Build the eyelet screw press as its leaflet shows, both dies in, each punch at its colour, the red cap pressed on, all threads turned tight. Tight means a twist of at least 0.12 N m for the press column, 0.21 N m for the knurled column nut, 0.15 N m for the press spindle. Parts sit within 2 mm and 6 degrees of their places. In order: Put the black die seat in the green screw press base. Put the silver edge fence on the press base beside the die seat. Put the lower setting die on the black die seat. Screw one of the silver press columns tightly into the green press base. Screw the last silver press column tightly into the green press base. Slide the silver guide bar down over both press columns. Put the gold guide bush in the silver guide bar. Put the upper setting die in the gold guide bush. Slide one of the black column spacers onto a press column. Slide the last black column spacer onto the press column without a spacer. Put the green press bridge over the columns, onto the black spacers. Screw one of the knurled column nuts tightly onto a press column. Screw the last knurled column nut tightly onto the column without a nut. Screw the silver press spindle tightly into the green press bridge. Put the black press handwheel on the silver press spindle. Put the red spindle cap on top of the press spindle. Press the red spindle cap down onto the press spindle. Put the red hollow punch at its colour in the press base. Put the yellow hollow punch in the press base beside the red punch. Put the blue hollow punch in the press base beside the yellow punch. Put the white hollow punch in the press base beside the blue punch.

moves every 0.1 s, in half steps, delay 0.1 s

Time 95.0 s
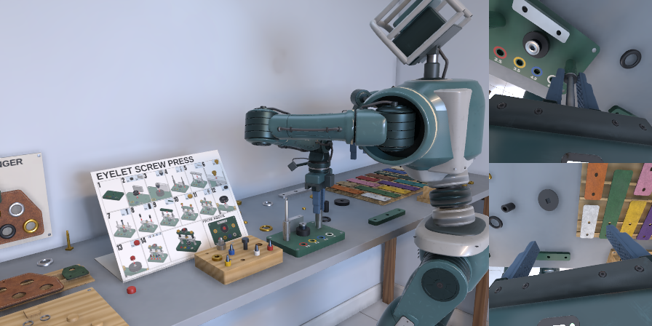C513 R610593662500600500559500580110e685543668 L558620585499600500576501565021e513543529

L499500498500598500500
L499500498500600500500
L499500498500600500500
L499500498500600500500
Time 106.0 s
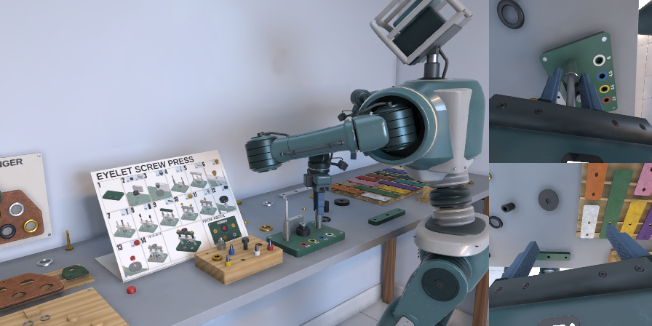C513 R610593662500600500559500580110e685543668 L558621584499600500530500405031e514561523

L500500500500436500500
L500500500500478500500
hold
hold
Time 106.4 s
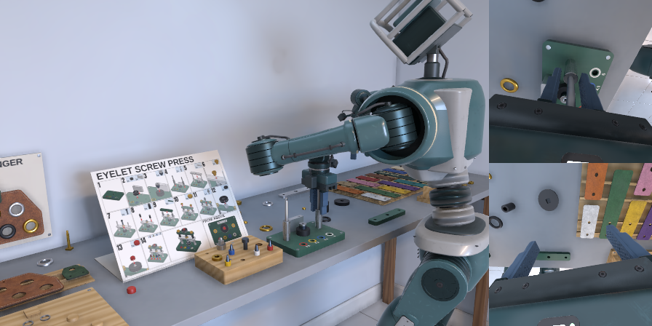C513 R610593662500600500559500580110e685543668 L558621584499600500556501417031e514562523

L500500500500502500470
hold
L500500500500500500500
hold
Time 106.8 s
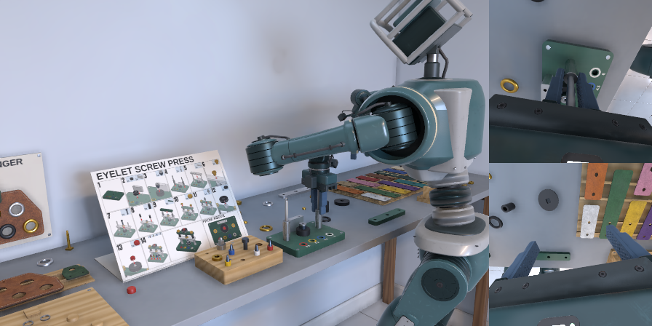C513 R610593662500600500559500580110e685543668 L558621584499600500556501417022e514562523

L500500500500508500500
L500500500500546500500
L500500500500586500500
L500500500500604500500
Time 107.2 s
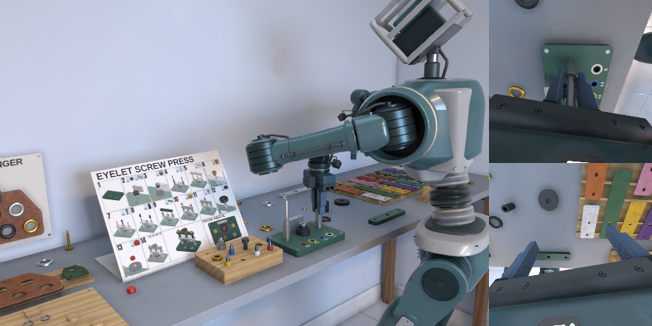C513 R610593662500600500559500580110e685543668 L558621584499600500525500403021e514560523

L500500500500608500500
L500500500500610500500e497476507
L500500500500608500500
L500500500500608500500
